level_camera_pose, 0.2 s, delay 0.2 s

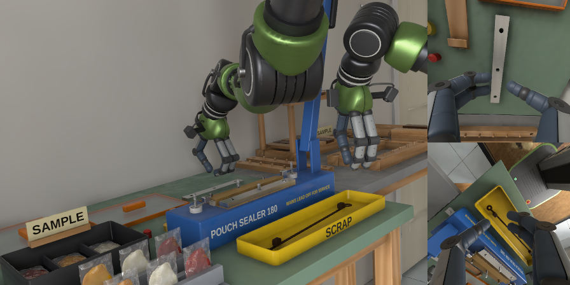R 244 190 807, 0 100 0, 20 0 -98, 28, tips 0 -23 145, 12 22 146, -12 22 146. L -18 251 1031, -3 100 3, -66 -4 75, 22, tips 0 20 129, 12 -19 131, -12 -19 131. Base. Camera 292, -1 17 99, 100 9 0
R561547452500600500520500402028t500500500i500500500m500500500 L495563508497600503434496575022t500500500i500500500m500500500 B500500500

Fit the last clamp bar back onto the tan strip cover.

R561547452500600500520500402029 L496563508497600503434496575022
